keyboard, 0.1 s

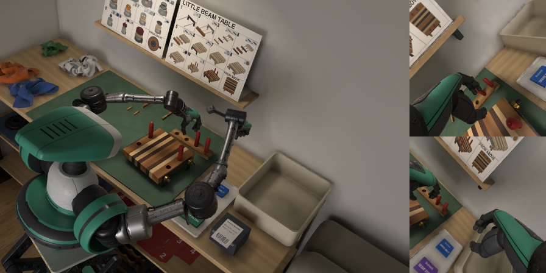R 262 1092 1205, 0 100 0, 42 0 91, 26, tips 15 26 125, 24 68 126, 7 67 125, -10 40 66, -21 39 60. L 100 1207 1358, 1 100 0, -80 1 -61, 40, tips 15 -20 124, 24 -75 125, 6 -74 125, -10 -40 66, -21 -39 59. Base. Camera 2232, 9 67 74, 99 -14 0

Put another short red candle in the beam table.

L> d8 f13 w21 q3
